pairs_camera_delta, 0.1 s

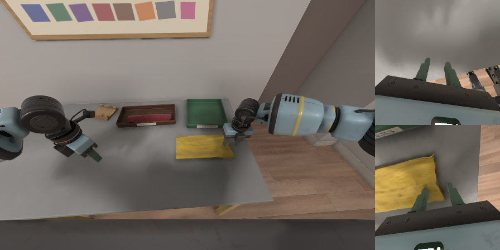R 208 88 604, -3 67 75, 100 0 4, 46. L -342 112 455, 0 66 75, 89 35 -30, 36. Base. Head 0 49. Camera 548, 0 -66 -75

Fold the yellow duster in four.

R: position x=-10 y=+6 z=+12 | L: position x=+0 y=+0 z=+0 | base forward=+0 left=+0 turn_left=+0.0 | head pan=+0.0 tilt=-0.1
